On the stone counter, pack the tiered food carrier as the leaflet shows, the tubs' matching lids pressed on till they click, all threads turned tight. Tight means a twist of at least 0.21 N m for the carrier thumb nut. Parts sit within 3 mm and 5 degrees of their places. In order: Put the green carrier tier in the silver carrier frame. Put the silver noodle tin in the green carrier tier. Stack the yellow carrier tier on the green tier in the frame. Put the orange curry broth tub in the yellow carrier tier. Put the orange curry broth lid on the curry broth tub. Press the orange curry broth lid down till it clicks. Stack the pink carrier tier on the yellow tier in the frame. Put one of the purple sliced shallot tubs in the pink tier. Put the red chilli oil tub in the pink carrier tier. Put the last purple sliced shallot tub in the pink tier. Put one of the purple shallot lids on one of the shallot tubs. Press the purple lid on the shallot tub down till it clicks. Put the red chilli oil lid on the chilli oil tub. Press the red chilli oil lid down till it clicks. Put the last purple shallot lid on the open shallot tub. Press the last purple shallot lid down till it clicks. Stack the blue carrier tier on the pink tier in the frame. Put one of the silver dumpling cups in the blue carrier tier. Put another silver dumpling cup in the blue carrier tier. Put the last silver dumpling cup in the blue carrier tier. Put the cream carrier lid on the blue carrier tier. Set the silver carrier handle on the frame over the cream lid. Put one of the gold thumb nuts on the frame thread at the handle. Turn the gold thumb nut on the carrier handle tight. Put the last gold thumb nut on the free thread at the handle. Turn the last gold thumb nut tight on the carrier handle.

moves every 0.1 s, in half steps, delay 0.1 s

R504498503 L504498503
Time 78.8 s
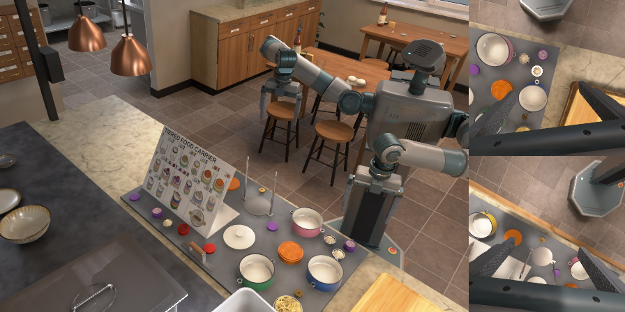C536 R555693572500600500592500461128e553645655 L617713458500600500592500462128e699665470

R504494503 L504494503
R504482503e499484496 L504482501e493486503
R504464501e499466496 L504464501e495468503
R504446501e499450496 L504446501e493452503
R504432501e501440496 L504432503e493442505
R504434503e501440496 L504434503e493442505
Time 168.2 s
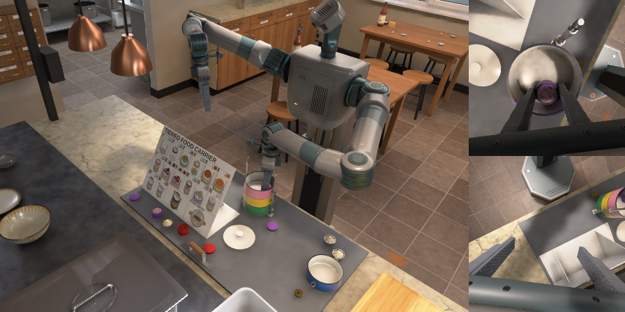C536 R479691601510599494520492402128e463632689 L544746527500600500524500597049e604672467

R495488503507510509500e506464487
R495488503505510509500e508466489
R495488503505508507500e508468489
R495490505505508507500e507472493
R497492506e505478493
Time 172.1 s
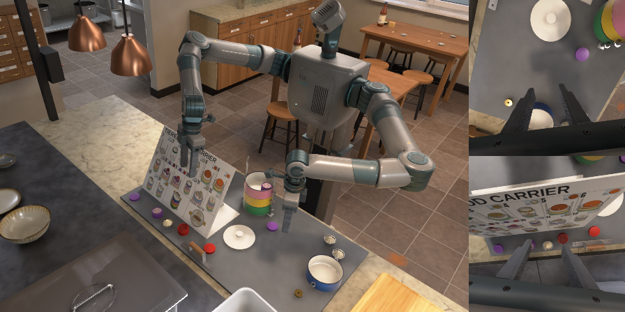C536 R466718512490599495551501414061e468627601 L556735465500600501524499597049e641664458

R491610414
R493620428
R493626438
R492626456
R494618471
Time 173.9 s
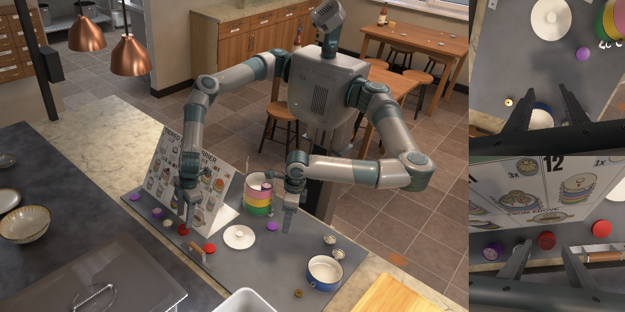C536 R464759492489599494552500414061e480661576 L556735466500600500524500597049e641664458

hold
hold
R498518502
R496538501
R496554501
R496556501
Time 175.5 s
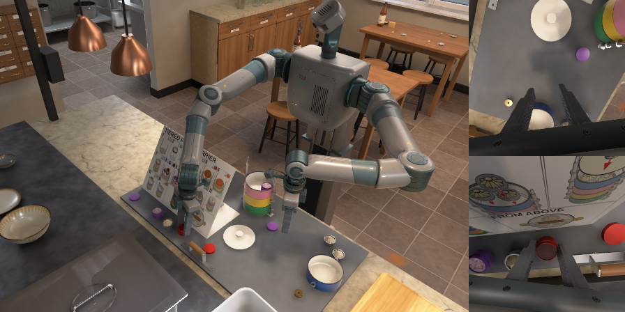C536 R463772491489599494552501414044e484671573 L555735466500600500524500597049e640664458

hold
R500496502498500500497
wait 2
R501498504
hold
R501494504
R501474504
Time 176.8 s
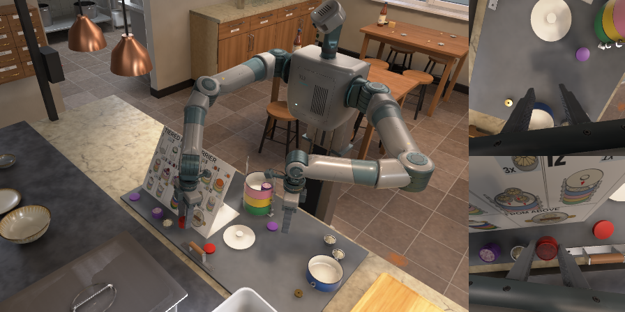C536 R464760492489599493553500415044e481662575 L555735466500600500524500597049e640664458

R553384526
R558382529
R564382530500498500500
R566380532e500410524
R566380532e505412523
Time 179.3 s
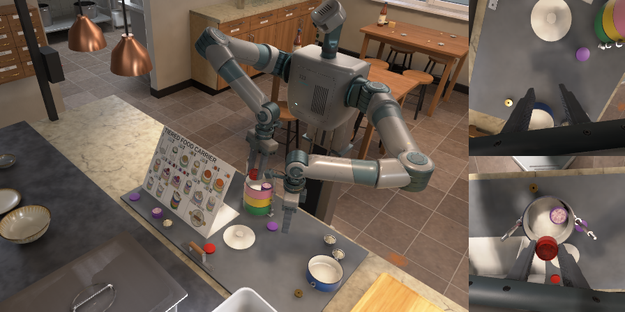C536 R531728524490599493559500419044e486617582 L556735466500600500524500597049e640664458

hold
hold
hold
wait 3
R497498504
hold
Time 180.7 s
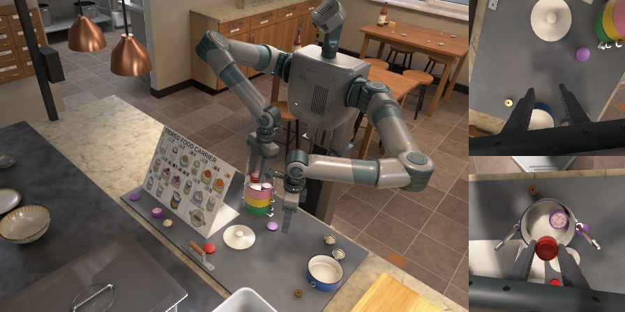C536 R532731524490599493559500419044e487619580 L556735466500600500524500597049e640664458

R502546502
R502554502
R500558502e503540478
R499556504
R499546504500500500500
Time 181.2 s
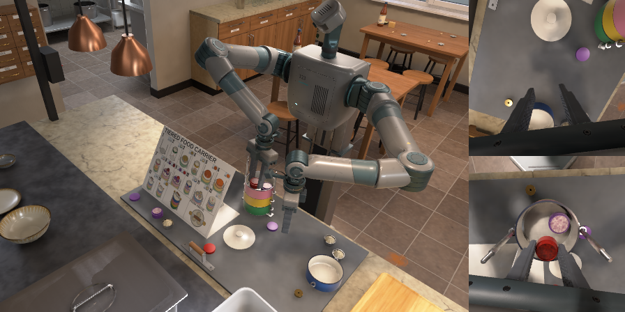C536 R532740524491599493559500419044e486626577 L555735466500600500524500597049e640664458

R501536504
R500520502
R502510502500500500506
hold
hold
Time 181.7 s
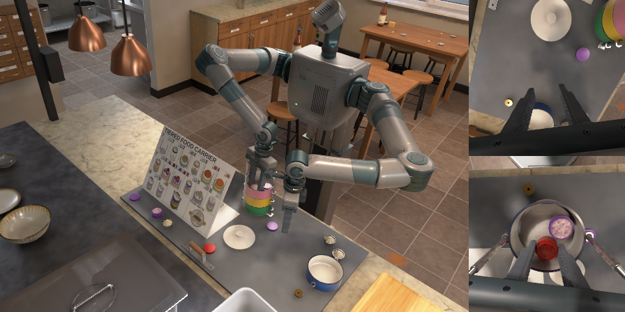C536 R532747524491599494559500419049e487630575 L555735466500600500524500597049e640664458

hold
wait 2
R499470504 L521492483
R499444504 L544488462
R500420502 L572482436e567488500
R498412502 L586482424e579486502
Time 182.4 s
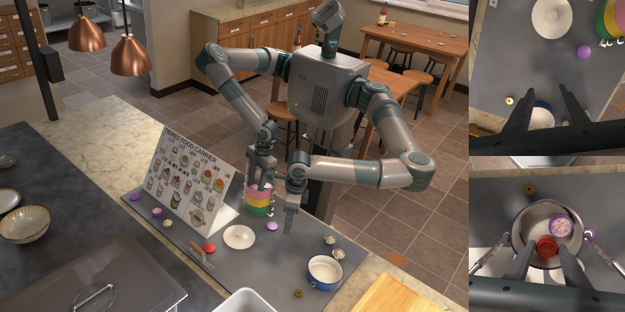C536 R532744524491599494559500419050e487628576 L558735463500600500524500597049e643663458

R482400499500498500500 L589488420498500500500
R462392498e484444554 L582498427
R441384499500496500500e476444565 L561506444
R427384499e473448569 L540512464
R417390498e472460567 L521512483
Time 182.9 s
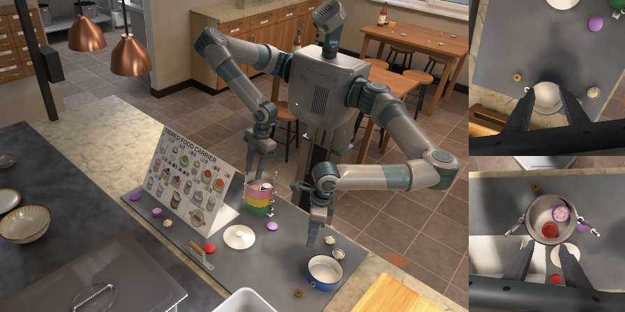C536 R528723523490599493560500420050e484616585 L575733448500600500524500597049e659662459

R411398497
R410414495
R410432493
R404456490502504502500
R399474487502508502504
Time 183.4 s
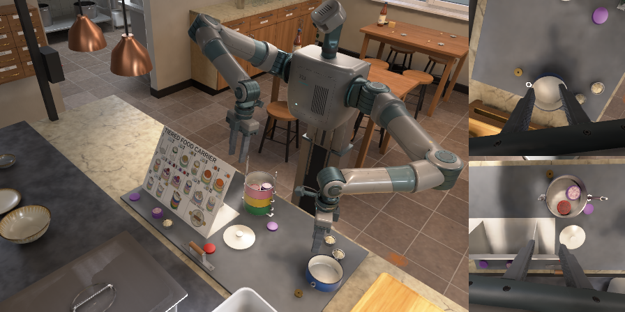C536 R510704522491599493561500421050e478609598 L577735445500600500524500597049e661662459

R395498484501510504500e483522508
R397516483502512502503e484528500
R401536485500514502500
R405550488500516502503
R406564490498518502500
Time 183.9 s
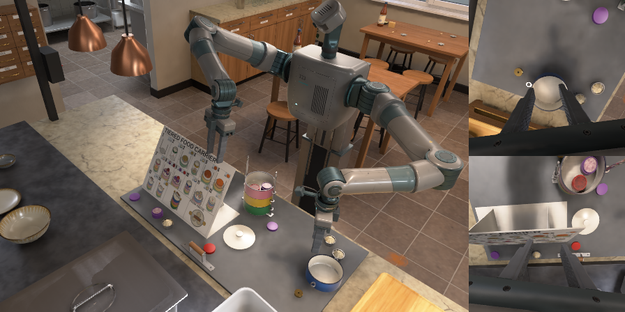C536 R489703518490599496555502417056e474614601 L577735445500600500524500597049e661662459

R408578492498520502500
R410588495498522502500
R410594497498522502500
R411598497498522502500e487570480
R410598497498522502503
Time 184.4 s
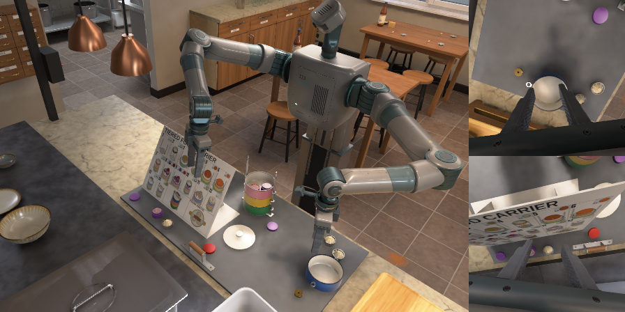C536 R470719516489599497543502410059e469626600 L577735445500600500524500597049e661662459

R410600497498524502500
R410600497498524502500
R410602497498524500500
R410602497498522500500
R413598497498522500500
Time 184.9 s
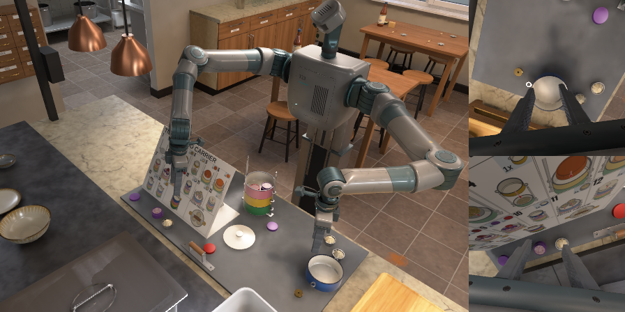C536 R452740514488599498527501404062e467642596 L577735445500600500524500597049e662662459

R421588498498520502500
R439570499498516502500
R456550499498510502500
R475526502498506502500
R488510502
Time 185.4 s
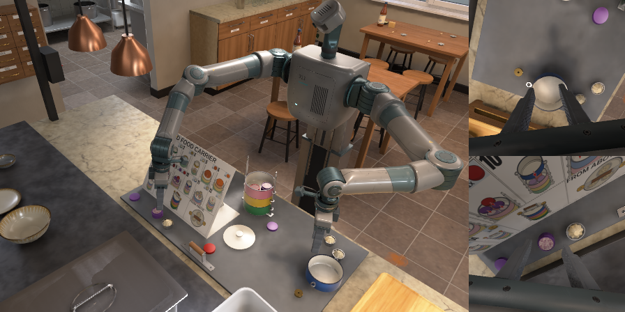C536 R436758513489599499514501401062e469659590 L577735445500600500524500597049e662662459

hold
hold
hold
R500520502
R500540502
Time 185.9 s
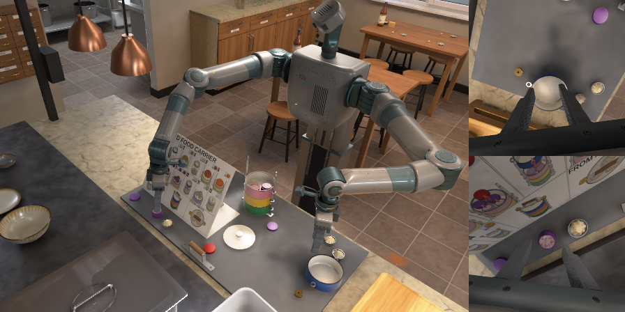C536 R435759513488599498513500401062e469660590 L577735445500600500524500597049e662662459

R499554504
R498554502
R495544503
R497534504
R497518504
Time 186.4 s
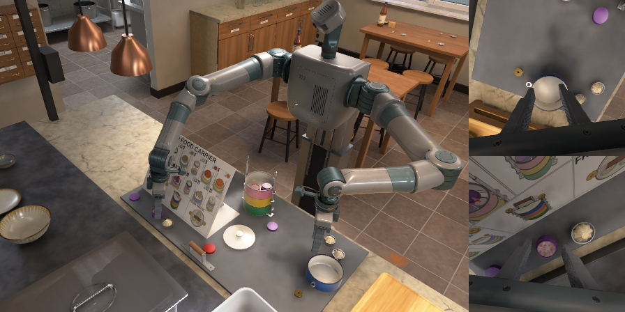C536 R434770513488599499513500401062e471668588 L577735445500600500524500597049e662662459

hold
hold
R502500502
R501500504500500502479
hold
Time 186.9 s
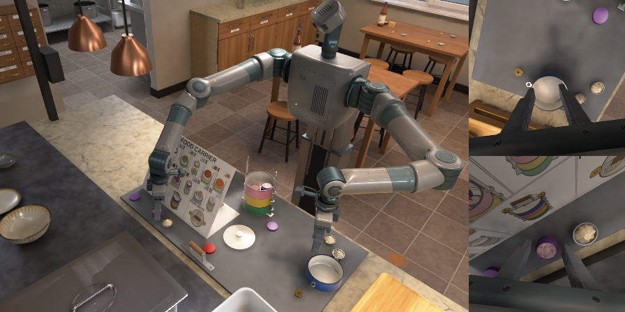C536 R434771513488599498513500401061e472670587 L577735445500600500524500597049e662662459

hold
hold
hold
R501498504500500500497
R501498504500500500497
R501498504500500500497
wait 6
R508474503500508500500
R516450500500516500500
R536422489498528500500e501442490
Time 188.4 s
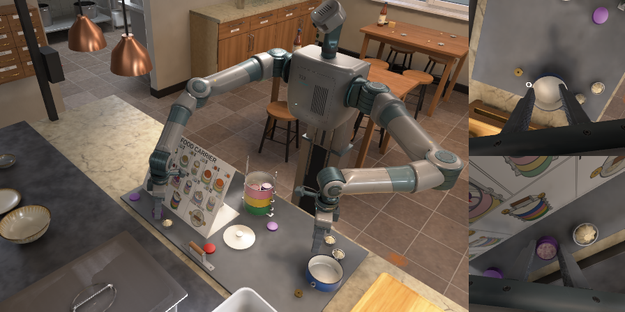C536 R434771513488599499512500401044e472669587 L577735445500600500524500597049e662662459

R560412477498536500500e509432481
R582412466498542500500e521434471
R597418458498542498500e530440460
R604428453498542498500
R607434449498540498500
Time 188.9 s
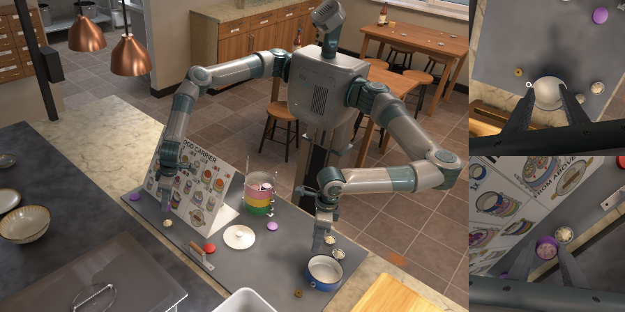C536 R446755508487599500488499401044e473655585 L577735445500600500524500597049e662662459

R609438448498538498500
R609440448496536497500
R609442448496536497500
R607442447496536497500
R609442450498536498500
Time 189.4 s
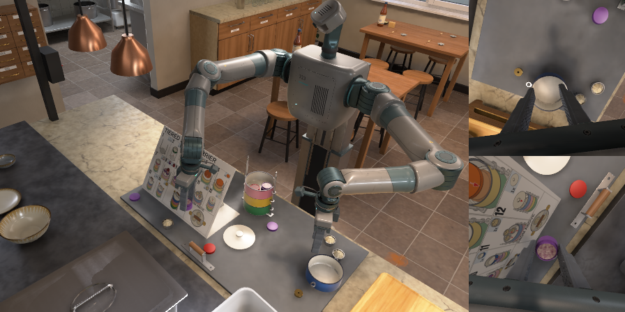C536 R468743496489599502461497408044e481645576 L577735445500600500524500597049e661662459

R610442454498536498500
R613448464498534498500
R610454478498532498500e554468462
R606462494500530498500
R600468509500530498500
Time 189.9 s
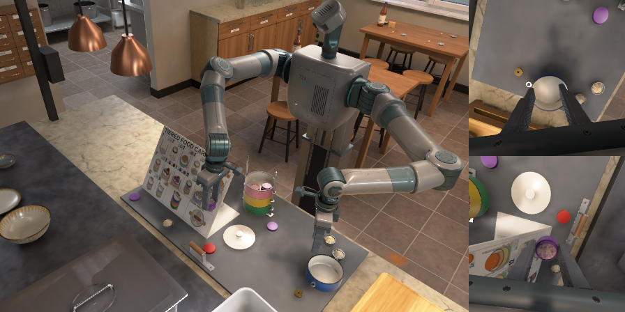C536 R491732487491600503440497420044e493639567 L577735445500600500524500597049e661662459

R599476527500528498500
R595480543500528498500
R592484560502526498500
R586488574502526498500
R580492587502526498500e503448519
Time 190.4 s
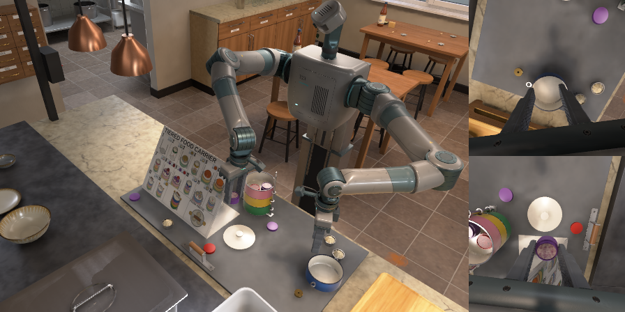C536 R511727492493600505425498434044e497629566 L577735445500600500524500597049e661662459

R573496596502526500500e501448522
R562500600504526501500e498452524
R555504603504526499500e496458524
R550508609504528499500e494464523
R548512614504530499500e496464524
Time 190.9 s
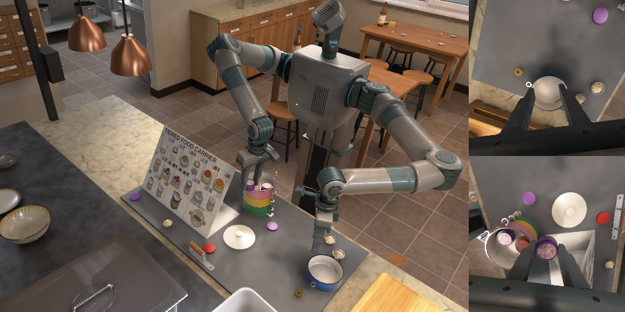C536 R526727510493599508414498449044e497617571 L577735445500600500524500597049e661662459

R543516616504530499500e496466524
R538518611504528499500
R529516591502524498500
R520512568502518498500
R510508540
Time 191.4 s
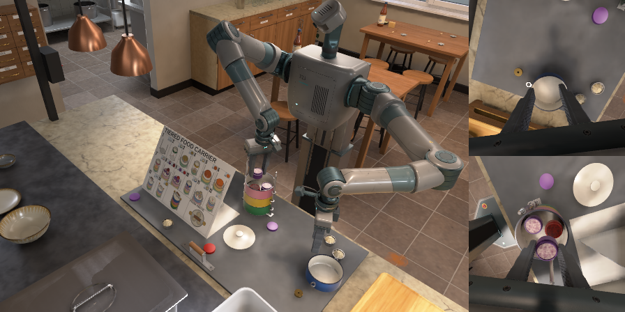C536 R534730532496599511405500468044e497609577 L577735445500600500524500597049e661662459

R505504521
hold
hold
hold
R500510502
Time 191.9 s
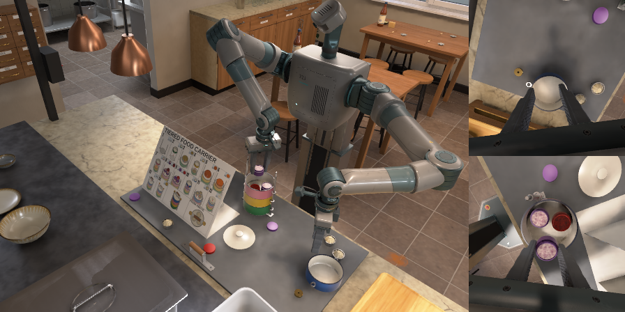C536 R536732537497599512404500472044e497608578 L577735445500600500524500597049e661662459

R500524502
R500544502498500500500
R500554502
R499556504e491550476
R499552504e480558483
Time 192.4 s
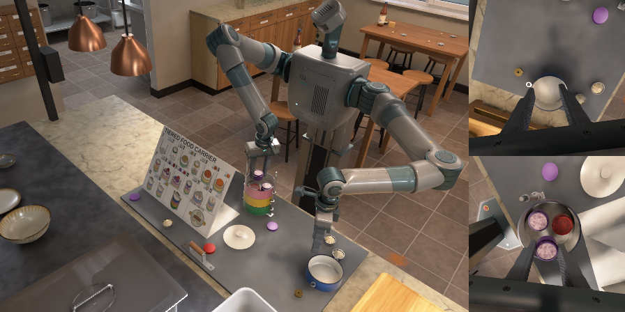C536 R536739536497599512404500472044e497611575 L577735445500600500524500597049e661662459

R499544504e482554485
R499534504e488542488
R501522504e495526491
R501510504500500502505
hold
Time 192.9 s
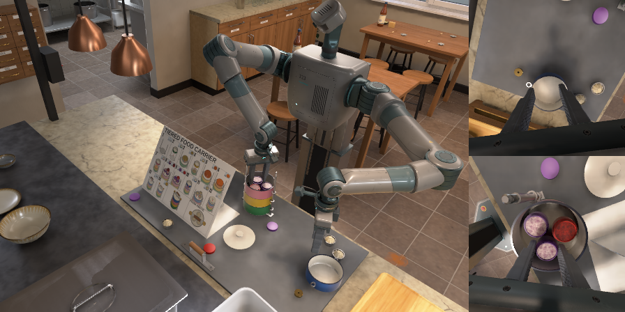C536 R535747537497599511404500472047e494620572 L577735445500600500524500597049e661662459

hold
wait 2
R500498502
R500484502
R500458502
R500436502
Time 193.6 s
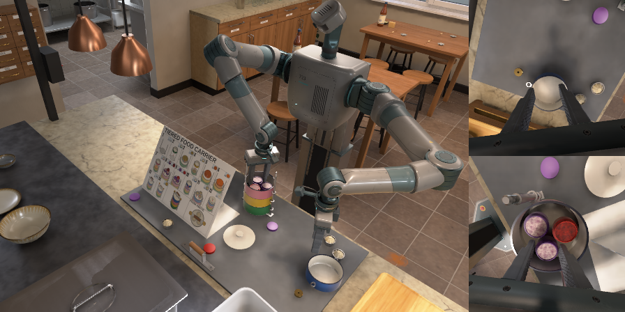C536 R536747537496599512404500472049e495620572 L577735445500600500524500597049e661662459

R500424502
R496428485498500498500
R489438452499498496500
R482454416
R480470390499496494500
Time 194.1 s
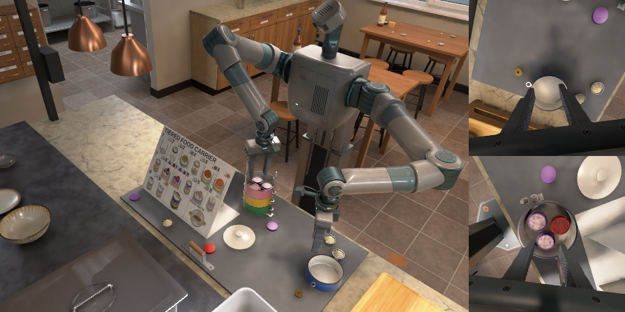C536 R535733534497599511404500472049e493613577 L577735445500600500524500597049e661662459

R488488377499496496505
R507506376499496496500
R529530387498494498507e553568427
R550558406496494499500
R563586429494492501500
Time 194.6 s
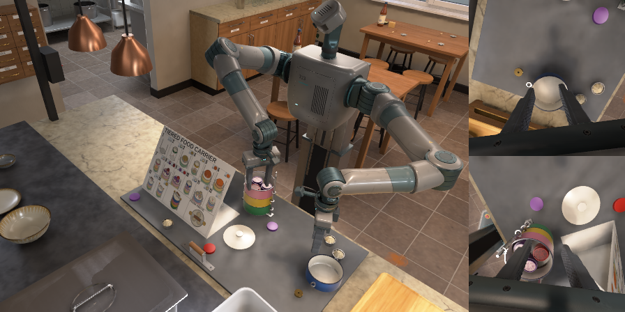C536 R534731510500599511405504469061e498623568 L577735445500600500524500597049e661662459

R568604452491490503500e545598442
R563612471488488502500e525608457
R556610490486486500500e504610474
R544596501486488498500e500588484
R533574507486488498500e497564491
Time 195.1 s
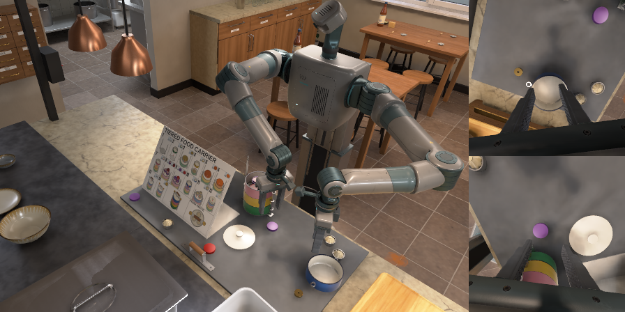C536 R546751499499600506407501462061e506642557 L577735445500600500524500597049e661662459

R521548507e501534496
Re500520498
R505508505
hold
hold
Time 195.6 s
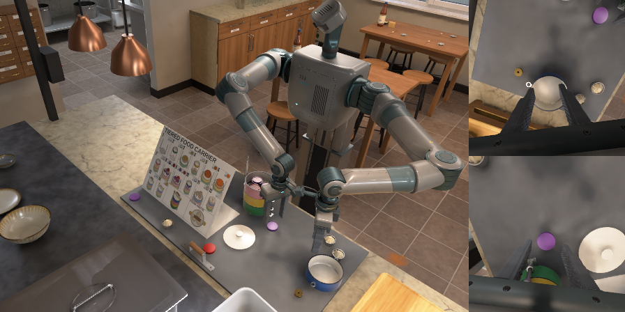C536 R551762499500600500410500457061e506649556 L577735445500600500524500597049e661662459

hold
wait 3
R498498502
hold
hold
hold
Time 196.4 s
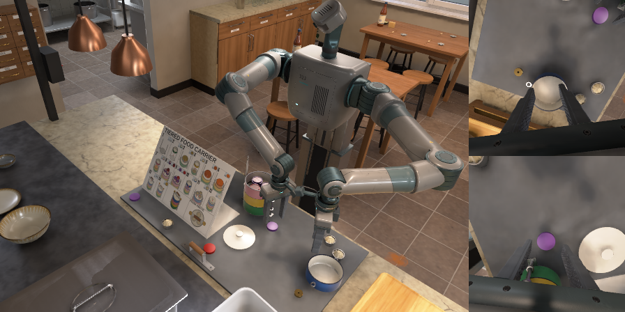C536 R551762499500600500409500458061e506649556 L577735445500600500524500597049e661662459

hold
R501518506e496532499
R501538506498500500500e487556504
R501554508
R499552504
R499544504
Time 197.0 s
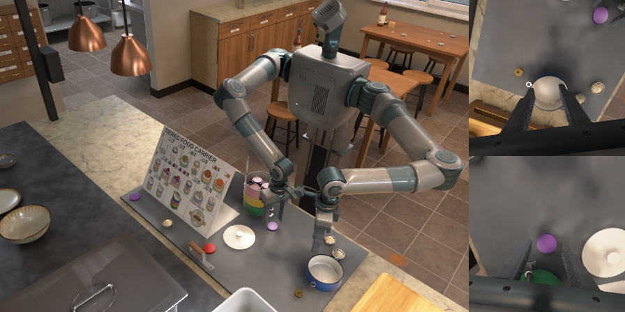C536 R551768500500600500409500458061e504655556 L577735445500600500524500597049e661662459

R502532502
R502520502
hold
hold
hold
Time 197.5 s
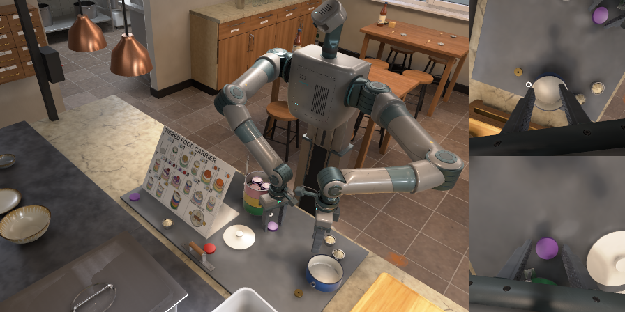C536 R551774500500600500409500458061e505661556 L577735445500600500524500597049e661662459

R499498504500500500480
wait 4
R500498502500500500496
hold
hold
hold
R499474504
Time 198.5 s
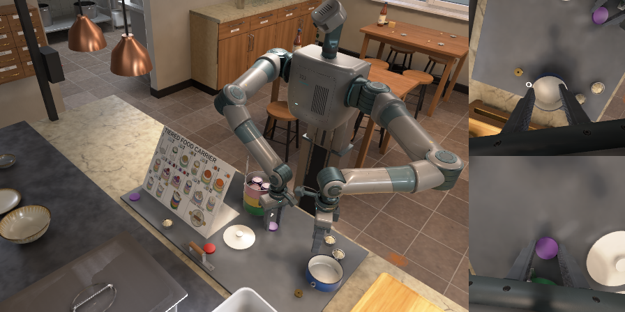C536 R551774500500600500409500458045e505661556 L577735445500600500524500597049e661662459

R500448502500498500500
R495420493502494500500
R490406486508488501500
R476390482510480500500
R466378487512472500500
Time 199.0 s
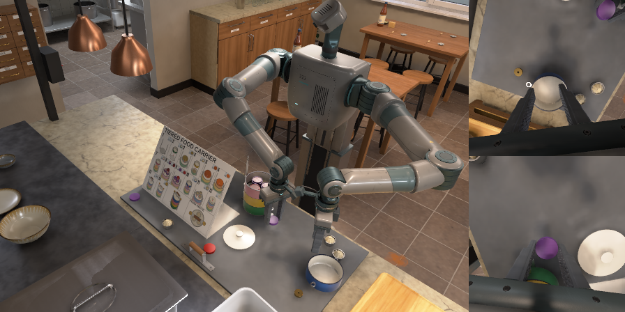C536 R550762498499600502411500454045e504655557 L577735445500600500524500597049e661662459

R453370503509462497500
R446372522505454497500
R442382550501446496500
R444398575499440496500
R461426601497438495500e424446578
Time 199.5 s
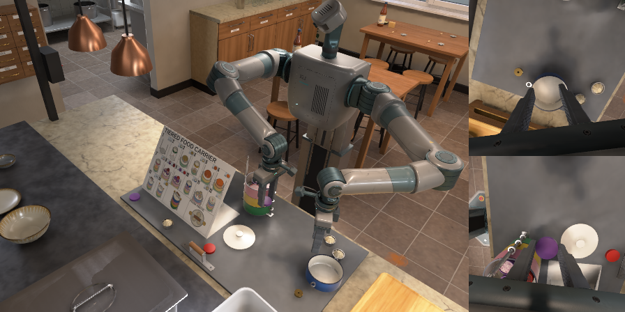C536 R540737501500600506429504430045e497641563 L577735445500600500524500597049e661662459

R480456620496436497500e427454580
R508488623494438497500
R530510610494444499500
R540522583496454499500 L502498502
R540522557496468499500
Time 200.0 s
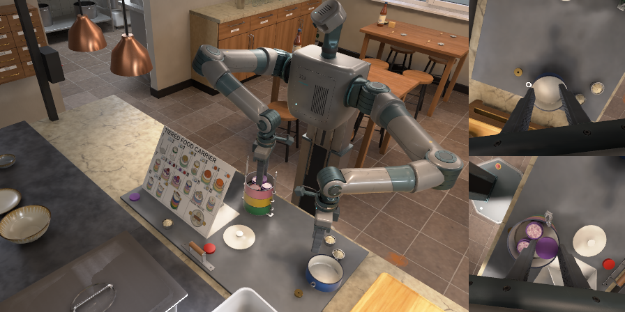C536 R538731523499600501465500406045e483632578 L577735445500600500524500597049e661662459

R528516530498480498500
hold
hold
R499498506500500500500
hold
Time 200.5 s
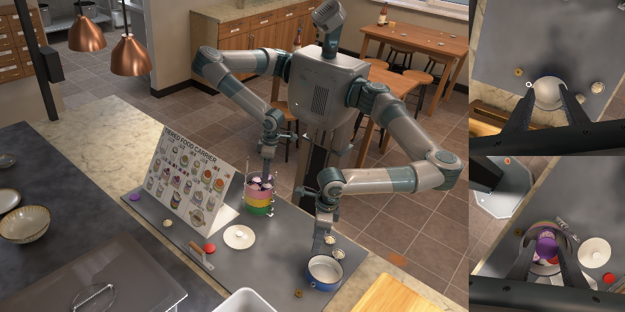C536 R543733528500600500477500403045e482633578 L577735445500600500524500597049e661662459

hold
R508510501
R514524498
R514538498
R508544499
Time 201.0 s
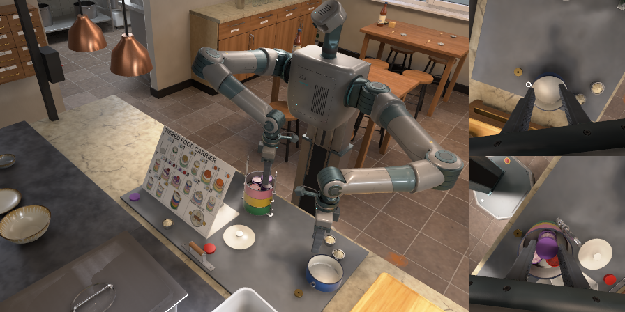C536 R544735528500600500476500403045e483634577 L577735445500600500524500597049e661662459

R504544503
R501536504
R501524504
R499510504500500500510
R500502502500500500505
